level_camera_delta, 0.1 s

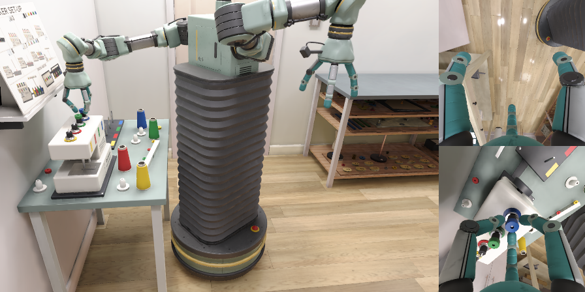R -518 445 1138, -1 100 0, 96 1 29, 30, tips 0 -23 146, 20 12 146, -20 11 146. L 311 259 836, 0 100 0, -67 0 74, 142, tips 0 82 147, 71 -41 147, -71 -41 147. Base. Camera 698, 2 46 89, 100 -3 0

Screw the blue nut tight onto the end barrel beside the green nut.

R500500501500499500501t500500500i500500500m501499500 L500500500 B500500500
